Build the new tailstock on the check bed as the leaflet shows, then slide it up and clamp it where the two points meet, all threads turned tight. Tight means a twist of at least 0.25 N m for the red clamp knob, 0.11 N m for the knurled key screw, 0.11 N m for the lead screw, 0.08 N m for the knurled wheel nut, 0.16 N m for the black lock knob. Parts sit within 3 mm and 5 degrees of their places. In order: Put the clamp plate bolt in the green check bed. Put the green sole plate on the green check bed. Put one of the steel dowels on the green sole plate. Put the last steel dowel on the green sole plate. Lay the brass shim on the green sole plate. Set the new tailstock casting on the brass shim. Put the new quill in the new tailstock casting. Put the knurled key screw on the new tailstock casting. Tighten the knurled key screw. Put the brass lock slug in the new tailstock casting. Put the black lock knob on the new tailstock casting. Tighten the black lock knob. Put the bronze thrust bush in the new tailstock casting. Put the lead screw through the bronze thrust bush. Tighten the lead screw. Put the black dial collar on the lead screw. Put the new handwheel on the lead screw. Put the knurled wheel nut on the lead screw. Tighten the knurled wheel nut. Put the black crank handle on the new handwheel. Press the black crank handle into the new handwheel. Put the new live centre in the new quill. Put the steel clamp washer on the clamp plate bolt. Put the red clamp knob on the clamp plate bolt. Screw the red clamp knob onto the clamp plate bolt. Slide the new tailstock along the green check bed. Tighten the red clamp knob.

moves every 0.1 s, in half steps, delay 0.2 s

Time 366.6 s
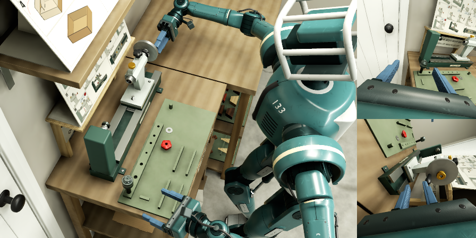C553 R490794556454533417488406469032e584769572 L492782389420527553555499583086e592747313

R508520488565480552500e541488508
R507520486567480551500
R506518484566480549500
R505516482566480549500
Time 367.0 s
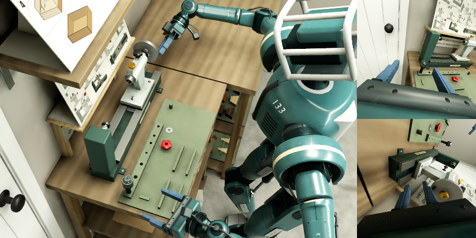C553 R492798554445547431531435431032e595767573 L492782389420527553555499583086e592747313

R504518479566480549500
R505516476565480548500
R505516476568476540500e527492501
R503516477575474530500e512472512
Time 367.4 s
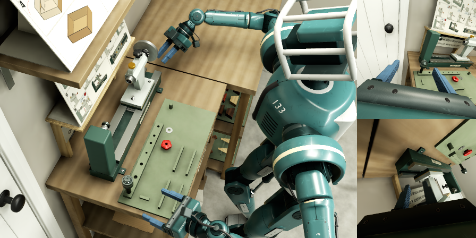C553 R493802550435556449557493418032e604769572 L492782389420527553555499583086e592747313

R502514475578474527500
R502512475575474526500
R500508476575474526500
R497502479576474527500e502528486
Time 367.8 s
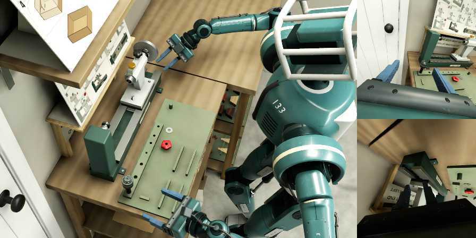C553 R494805545427561468566550444032e608765574 L492782389420527553555499583086e592747313

R495498480578474527500
R494494483578476522500
R492488486581478514500
R491482491583480509500
